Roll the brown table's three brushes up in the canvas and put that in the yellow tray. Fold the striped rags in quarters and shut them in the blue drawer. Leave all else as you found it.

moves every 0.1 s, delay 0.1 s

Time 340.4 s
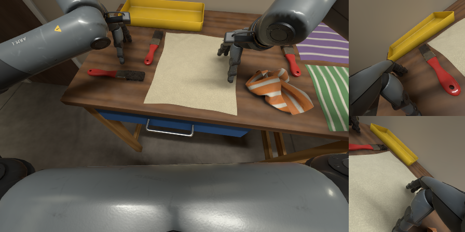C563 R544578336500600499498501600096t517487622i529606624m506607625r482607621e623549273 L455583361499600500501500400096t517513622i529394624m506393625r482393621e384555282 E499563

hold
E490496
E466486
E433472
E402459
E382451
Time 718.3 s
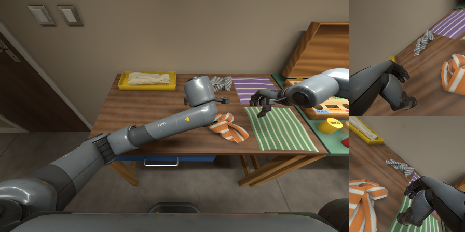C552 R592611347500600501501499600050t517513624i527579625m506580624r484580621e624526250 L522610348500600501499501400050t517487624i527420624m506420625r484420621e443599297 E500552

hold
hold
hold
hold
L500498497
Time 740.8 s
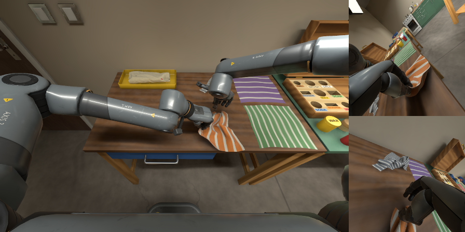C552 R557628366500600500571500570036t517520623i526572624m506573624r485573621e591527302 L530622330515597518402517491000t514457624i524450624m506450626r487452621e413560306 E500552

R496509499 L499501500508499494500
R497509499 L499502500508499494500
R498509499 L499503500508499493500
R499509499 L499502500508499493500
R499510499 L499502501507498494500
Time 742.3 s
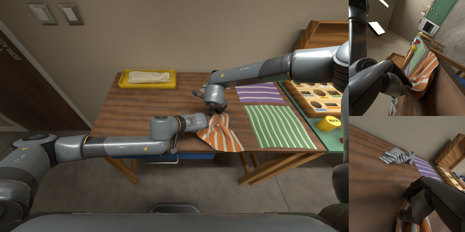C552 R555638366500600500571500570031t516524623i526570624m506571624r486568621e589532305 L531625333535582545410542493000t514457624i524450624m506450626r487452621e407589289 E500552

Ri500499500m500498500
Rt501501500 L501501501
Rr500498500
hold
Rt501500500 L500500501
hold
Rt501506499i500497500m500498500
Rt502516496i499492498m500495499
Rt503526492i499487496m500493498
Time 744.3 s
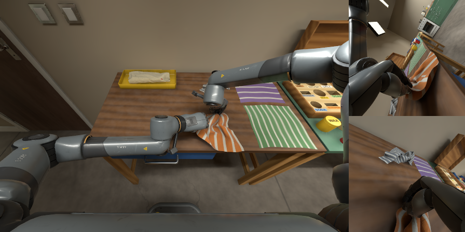C552 R555638366500600500571500570000t517542623i524558624m506556624r487553621e589532305 L531625333535582545410542493000t514457624i524450624m506450626r487452621e407589289 E500552

R500501500t500502501i500496500m500496500
Rt500503500i500496500m500496500
Rt500504500i500495500m500495500
Ri499494500m500495500
Ri499493499
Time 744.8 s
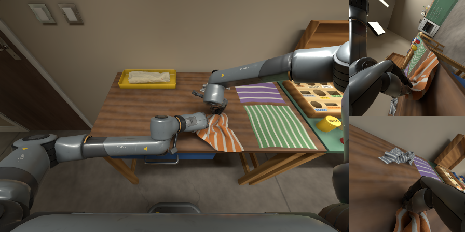C552 R555637366500600500571500570000t517543624i524555625m506551625r487548621e589532305 L531625333535582545410542493000t514457624i524450624m506450626r487452621e407589289 E500552

Rt501506498i500495498m500498499
Rt502518493i499489495m500495497
R500500500t504529488i499484493m500492496
R500497500t505532485i499482492m500491495
R500493501m500491495
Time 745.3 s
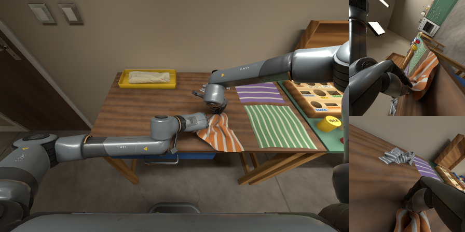C552 R555637366500600500571500570000t516544624i524550625m506549625r487548621e589532305 L531625333535582545410542493000t514457624i524450624m506450626r487452621e407589289 E500552

R499490502t505532486m500490495
R498488503
R497488504t505530486
R497489505
R496490505
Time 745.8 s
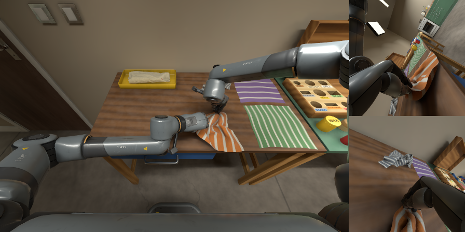C552 R554632367500600500571500570000t516546624i524553626m506550626r487548621e589529304 L531625333535582545410542493000t514457624i524450624m506450626r487452621e407589289 E500552

R495491506t501496500i500498499m500501499r500504500
R494491507
R494492507t500497499i500499499m500502499
R495494505t500499499m500501500r500501500
R497497504t500501499i500498499
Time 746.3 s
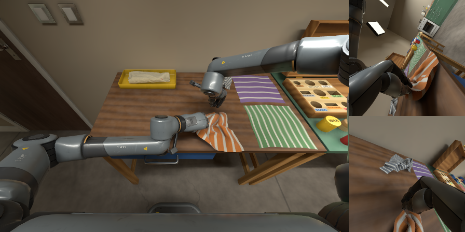C552 R551627371500600500571500570000t516542624i524553625m506551625r487552621e587528304 L531625333535582545410542493000t514457624i524450624m506450626r487452621e407589289 E500552

Rt500504499i500497499m500499500
R500500500
hold
Rt501503499
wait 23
Ri500498499
hold
hold
Rm500498499
hold
hold
R504497497500499500500t500499499i500501500m500502500r500503500
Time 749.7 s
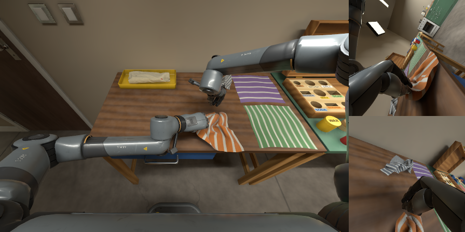C552 R551627372500600500571500570000t516542623i524553625m506551625r487552621e587528305 L531625333535582545410542493000t514457624i524450624m506450626r487452621e407589289 E500552

R512493494500497500500t500486501i501513502m500513501r499511501
R520489490500494500500t500474501i502522502m500523501r498521501
R525487485500492500500t500473500i502521500m500525500r498523500
R525488481500491500500t500483499i501514499m500515499r499514499
R522492479500490500500i501509498m500508499r499509499
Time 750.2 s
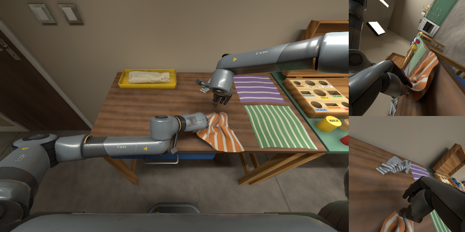C552 R560622366500600500564500577041t516517624i526574626m506575625r485574622e598523295 L531625333535582545410542493000t514457624i524450624m506450626r487452621e406589289 E500552

R518496476500488500500
R515499473500486500500i500502500
R514501470499485499500t501500500
R513502467499484499500i500499500
R510503465500484500500
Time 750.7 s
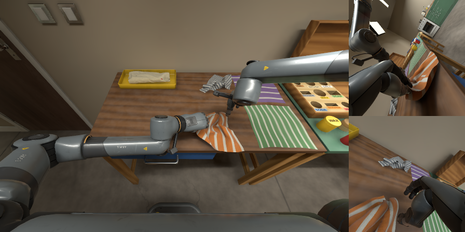C552 R569621349501600500539500592051t517513623i527580625m506580625r484580621e613521278 L531625333535582545410542493000t514457624i524450624m506450626r487452621e406589289 E500552

R508504464500484500500
R505505465499485500500
R502507467499486500500
R501512468499487500500e514513467
R500519469500489500500
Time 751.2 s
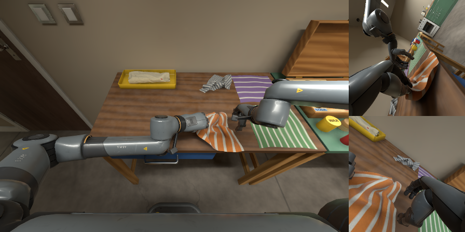C552 R571624333500600500514500599050t517513623i527580625m506580625r484580621e622525257 L531625333535582545410542493000t514457624i524450624m506450626r487452621e406589289 E500552

R499523474500491500500
R498522484499493501500
R499519493499496500500
R500516498
R500513500
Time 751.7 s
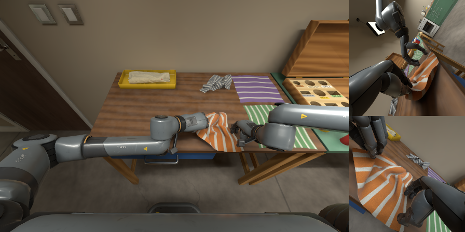C552 R571635323500600500501500600050t517513623i527580625m506580625r484580621e623528257 L531625333535582545410542493000t514457624i524450624m506450626r487452621e407589289 E500552

R500510500500500501500
R499507500e500505504
R500505499
R501506499t501501501i500501500
hold
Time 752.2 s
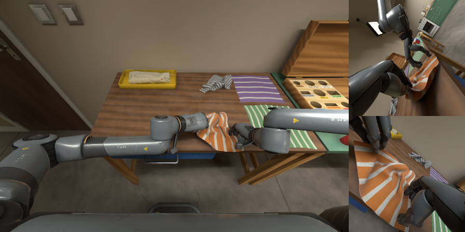C552 R571638324500600500501500600051t516513623i527580625m506580624r484580621e623530260 L531625333535582545410542493000t514457624i524450624m506450626r487452621e407590289 E500552

hold
hold
Rt501504500i500497500m500497500r500497500
Rt501505500i500495500m500495500r500495500
Rr500495500
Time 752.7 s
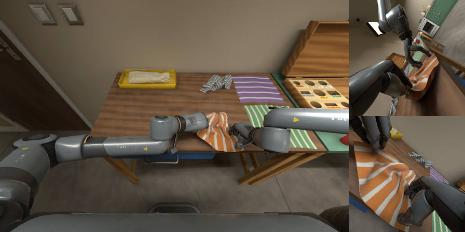C552 R571638324500600500501500600049t516513624i526579625m506579624r485578621e623530260 L531625333535582545410542493000t514457624i524450624m506450626r487452621e407590289 E500552

Ri500495500m500495500r500495500
Ri500495500m500495500r500495500
Rm500495500r500495500
Rt502501500i500495500m500495500r500495500
Ri500495500m500495500r500495500
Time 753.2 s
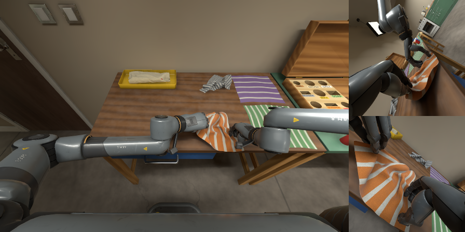C552 R571638323499600500501500600042t515514624i526574625m506571624r485570621e624530260 L531625333535582545410542493000t514457624i524450624m506450626r487452621e407589289 E500552

Rm500495500r500495500
Ri500495500m500495500r500495500
Ri500495500m500495500r500495500
Rt501502500i500495500m500495500r500495500
Ri500495500m500495500r500495500
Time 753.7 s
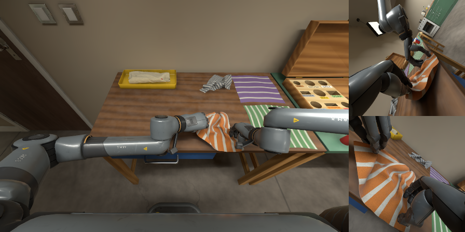C552 R571638324499600500501500600037t516513623i526569625m506563625r486563621e624530260 L531625333535582545410542493000t514457624i524450624m506450626r487452621e407589289 E500552

Ri500495500m500495500r500495500
Ri500495500m500495500r500494500
Ri499495500m500495500r500494500
Ri499495500m500495500r501494500
Ri499494500m500495500r501494500
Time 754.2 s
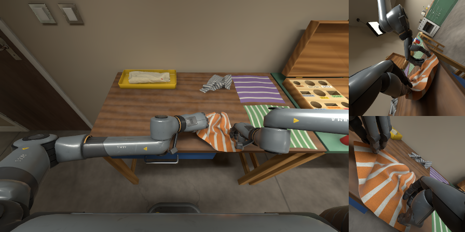C552 R571638324499600501501499600031t516513623i525563625m506556625r487554621e624530259 L531625333535582545410542493000t514457624i524450624m506450626r487452621e407589289 E500552

Ri499494500m500495500r500494500
Ri500500499m500495500
Rt501507500i500498499m500499499r500500499
Rt502519498i499493498m500497498
Rt503528495i499487496m500495497r500501500
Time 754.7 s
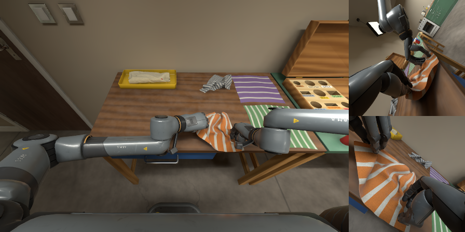C552 R571638323499600500501500600022t516515623i525558624m506550624r487548621e624530260 L531625333535582545410542493000t514457624i524450624m506450626r487452621e407589289 E500552

Rt504533491i499484494m500493496r500499500
Rt503525492i499487495m500492497
hold
Rt502519494i499489496
Rt503521493i499488495
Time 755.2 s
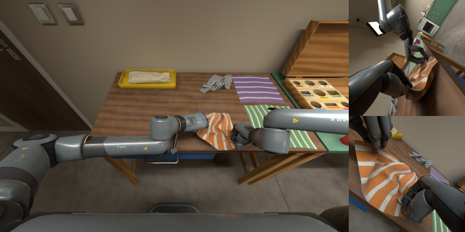C552 R571638323500600500501500600000t517533621i524549622m506546623r487548621e623530260 L531625333535582545410542493000t514457624i524450624m506450626r487452621e407589289 E500552

Rt503522493i499487495
Ri499487495
Rt503523492i499486495m500493497
Rt503524491i499486494
Ri499486493
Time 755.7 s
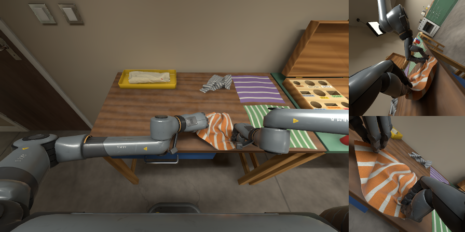C552 R571638323500600500501500600000t517532622i523546624m506546624r487548621e623530260 L531625333535582545410542493000t514457624i524450624m506450626r487452621e407589289 E500552

Rt503526490i499486493
hold
hold
Ri499485493
hold
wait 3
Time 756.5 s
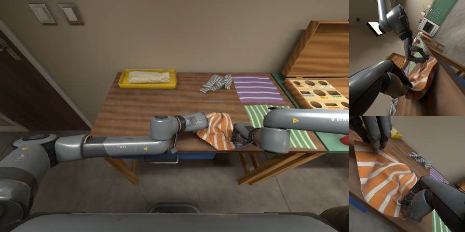C552 R571638323500600500501500600000t517532622i523546623m506546624r487548621e623530260 L531625333535582545410542493000t514457624i524450624m506450626r487452621e407589289 E500552

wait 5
R502502500
R502498501
R502492502
R502487503
R503485505
R504486507
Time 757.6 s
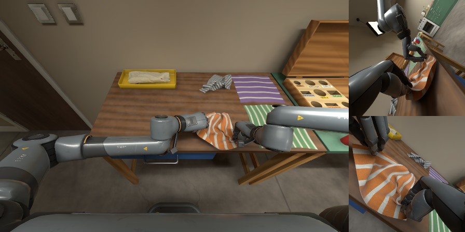C552 R571634324500600500501500600000t517533622i523546623m506546624r487548621e624528255 L531625333535582545410542493000t514457624i524450624m506450626r487452621e406589289 E500552

R504488508
R504489509
R504492508
R503494506
R502497503
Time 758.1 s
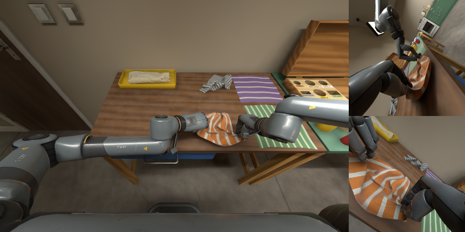C552 R574628328500600500501500600000t517533622i523546623m506546624r487548621e624528252 L531625333535582545410542493000t514457624i524450624m506450626r487452621e406589289 E500552

R501499501
hold
hold
hold
hold
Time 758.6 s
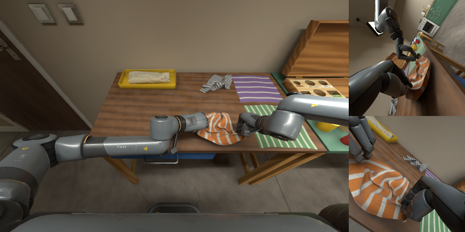C552 R574628329500600500501500600000t517533622i523546623m506546624r487548621e624528252 L531625333535582545410542493000t514457624i524450624m506450626r487452621e406589289 E500552

hold
R500499500 L499499500
R501491502500500499500 L497491501499501499500
R502482504 L495482503497502497500
R502473507 L492473504495503495500
R503466509 L490466506494503494500
R502463510 L489463507494503494500
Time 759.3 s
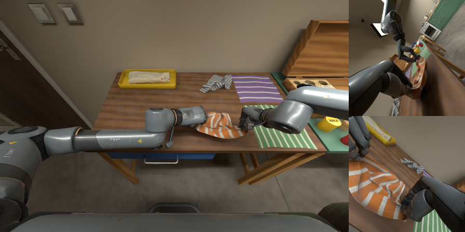C552 R575616332500600500501500600000t517533622i523546623m506546624r487548621e625527246 L528614334542582538412548493000t514457624i524450624m506450626r487452621e401579292 E500552

R500463510 L489463508495503495500
R498461511 L489461509495504496500
R495459512 L488459509496504496500
R492459512 L488460511496503497500
R490461512500501500500 L488463511496503497500
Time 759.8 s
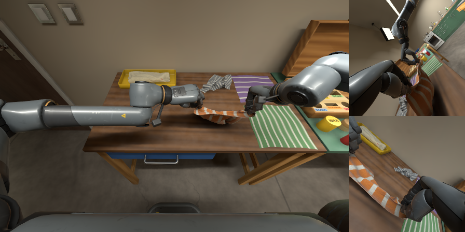C552 R573595338500600500501500600000t517533622i523546623m506546624r487548621e624526244 L522592339550582528416554494000t514457624i524450624m506450626r487452621e395554295 E500552

R488465513 L487468512496503497500
R487470514 L485475514496502497500
R485479515 L482481516
R482486517 L479487517499501499500
R478490519e490486528 L475491518
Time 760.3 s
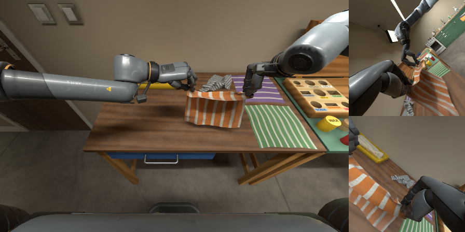C552 R564580347500600500501500600000t517533622i523546623m506546624r487548621e622522254 L512579348555581522418557494000t514457624i524450624m506450626r487452621e395530292 E500552

R474491521 L471492520e498483491
R469491522 L468493522e498487492
R466493523 L467494524
R466495525 L467494525
R467497526 L467496525
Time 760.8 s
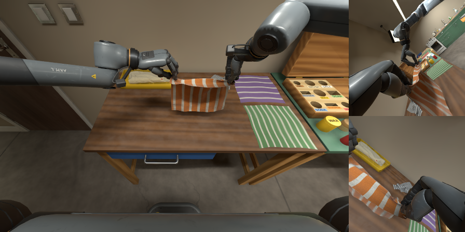C552 R549576358500600499501501600000t517533622i523546623m506546624r487548621e612514273 L496576359555581522418558494000t514457624i524450624m506450626r487452621e394523288 E500552

R468497526 L469497526
R469498526e473494530 L471498527
R471499527e473495527 L473500527
R474500528 L475500527
R477501528 L477501529
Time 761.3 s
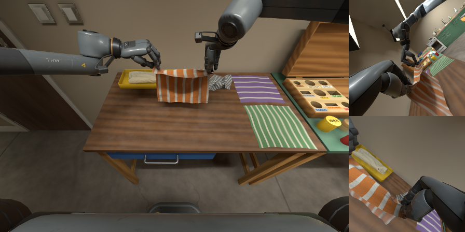C552 R533575374501600499501501600000t517533622i523546623m506546624r487548621e597512290 L480575374555581522418557494000t514457624i524450624m506450626r487452621e397523291 E500552

R478502529 L479502530
R478504531 L480504531
R480505531 L480505530e517509518
R484504525 L485504525
R490503516 L491502517
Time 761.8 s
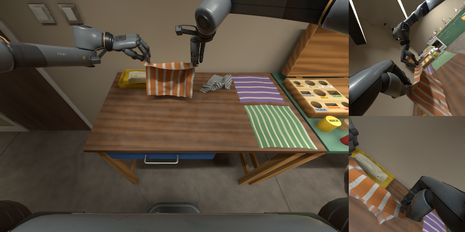C552 R522577389501600499501501600000t517533622i523546623m506546624r487548621e583517302 L469577390555581521418557494000t514457624i524450624m506450626r487452621e405528299 E500552

R496501507 L496501507
L499498501
R500499499 L500499499
hold
hold
